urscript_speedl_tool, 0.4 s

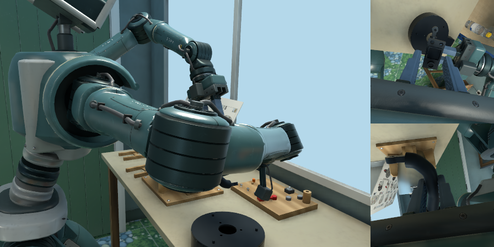R 77 264 702, -53 52 67, -77 3 -63, 19. L 78 174 771, 21 88 -42, 56 -46 -69, 38. Base. Camera 1207, 0 21 98, 100 -1 0

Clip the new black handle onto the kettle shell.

speedl(in_tool([0.000, 0.000, 0.000, 0.00, 0.00, 0.00]), a=5) # right
rq_move(255) # right
speedl(in_tool([0.013, 0.011, 0.022, 0.02, -0.05, 0.04]), a=5) # left
rq_move(168) # left
set_base([0.000, 0.000, 0.000])
